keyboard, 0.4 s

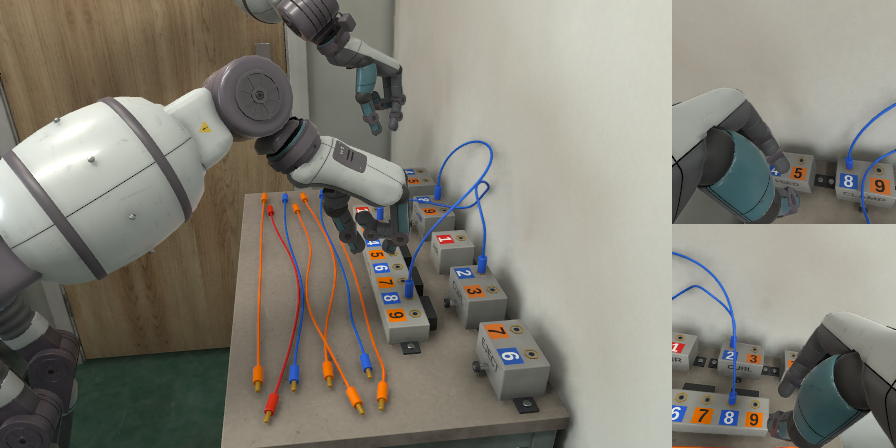R 40 364 627, 10 96 25, 98 -5 -20, 8, tips 21 38 154, 23 79 155, 8 54 93. L 86 341 1038, 15 97 -20, -78 -1 -62, 8, tips 21 -38 153, 23 -79 155, 9 -54 93. Camera 1372, -1 47 88, 100 2 0

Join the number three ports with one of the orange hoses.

R> a41 r15 s18 k14 q2 j2 x1 L> a67 r11 w17 i13 e6 j7
